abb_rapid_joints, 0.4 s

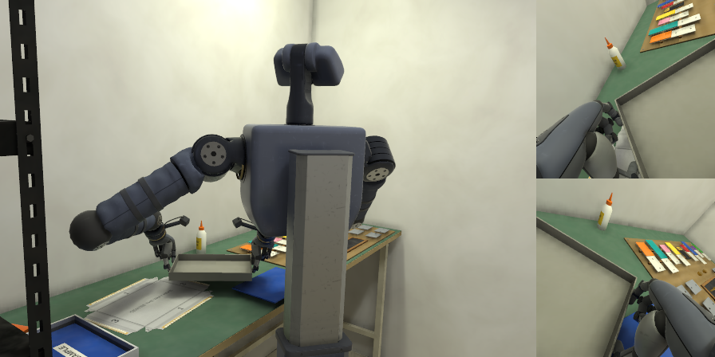R joints 48 14 -98 117 8 -101 113, 355 45 62, 3 16 -99, 98 -18 0, 40, tips 15 9 115, 15 85 116, 6 43 75, -10 40 66, -22 39 60. L joints -19 59 -4 119 49 -46 20, 407 316 65, -3 -16 -99, -98 21 -1, 40, tips 15 -9 115, 15 -84 116, 6 -43 75, -10 -40 67, -22 -39 60. Torso joints 827. Base. Camera -1008 353 583, 96 -25 -15, -25 -97 3
T_ROB_R: MoveAbsJ [47.9,14.0,-98.2,117.2,7.7,-100.7,113.4], vmax, fine, tool0;
T_ROB_R: g_MoveTo 39.6;
T_ROB_R: Set_thumb [14.9,9.4,114.9];
T_ROB_R: Set_index [15.0,84.8,116.3];
T_ROB_R: Set_middle [5.7,43.3,74.8];
T_ROB_R: Set_ring [-9.9,39.8,66.1];
T_ROB_R: Set_little [-21.7,38.8,59.9];
T_ROB_L: MoveAbsJ [-19.2,59.5,-4.4,119.1,49.5,-45.5,19.5], vmax, fine, tool0;
T_ROB_L: g_MoveTo 39.5;
T_ROB_L: Set_thumb [15.1,-9.3,114.9];
T_ROB_L: Set_index [14.9,-84.4,116.3];
T_ROB_L: Set_middle [6.4,-43.2,74.7];
T_ROB_L: Set_ring [-9.7,-40.4,66.5];
T_ROB_L: Set_little [-21.6,-39.1,60.1];
Set_torso [826.6];
Set_base [0.0,0.0,0.0];

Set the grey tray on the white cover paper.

T_ROB_R: MoveAbsJ [47.9,13.7,-98.0,117.1,7.7,-100.7,113.5], vmax, fine, tool0;
T_ROB_R: g_MoveTo 39.1;
T_ROB_R: Set_thumb [18.9,9.3,115.5];
T_ROB_R: Set_index [15.0,84.2,116.4];
T_ROB_R: Set_middle [5.8,43.3,74.9];
T_ROB_R: Set_ring [-10.3,40.1,66.8];
T_ROB_R: Set_little [-21.5,38.8,59.8];
T_ROB_L: MoveAbsJ [-19.1,59.2,-4.6,119.3,49.2,-45.7,19.9], vmax, fine, tool0;
T_ROB_L: Set_thumb [19.2,-9.3,115.9];
T_ROB_L: Set_index [15.4,-83.7,116.4];
T_ROB_L: Set_middle [6.4,-43.2,74.6];
T_ROB_L: Set_ring [-9.7,-40.5,67.1];
T_ROB_L: Set_little [-21.2,-39.1,60.4];
Set_base [18.5,0.3,2.3];
